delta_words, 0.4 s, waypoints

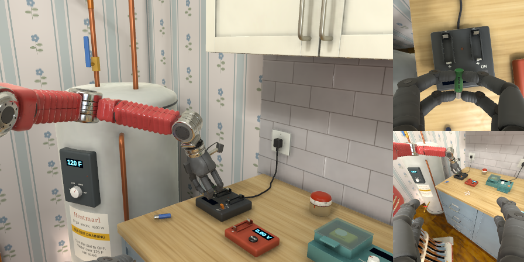R -134 186 235, 23 40 89, 96 3 -26, 126, tips 18 -74 147, 18 74 147, -18 74 147, -18 -74 147. L 40 458 942, 28 95 17, 49 1 -87, 8, tips 18 12 130, 18 -12 130, -18 -12 130, -18 12 130. Camera 519, 0 27 96, 100 1 0

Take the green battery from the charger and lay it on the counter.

R right 0 L left 47 down 23 near 54 tipnear 5 cw 8 tipleft 10 close 8t500483488i500525482m500525483r500475482
